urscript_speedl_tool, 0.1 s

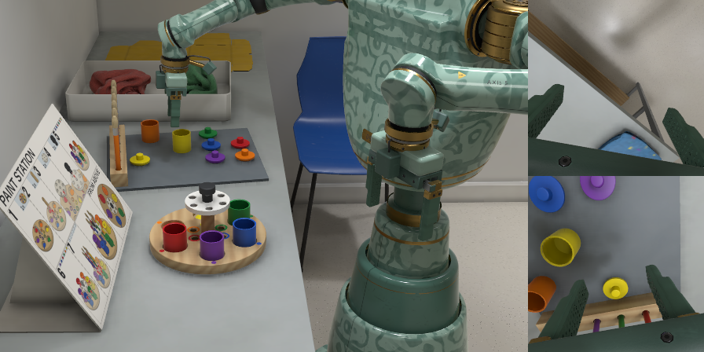R -212 707 1729, -7 100 -2, 20 -1 -98, 65. L 216 571 1014, -1 100 0, 54 0 -84, 110. Base. Camera 843, 1 45 89, 100 -1 0

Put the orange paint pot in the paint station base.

speedl(in_tool([-0.067, -0.220, 0.012, 0.01, 0.09, 0.04]), a=5) # right
rq_move(105) # right
speedl(in_tool([0.000, 0.000, 0.000, 0.00, 0.00, 0.00]), a=5) # left
rq_move(0) # left
set_base([0.000, 0.000, 0.00])
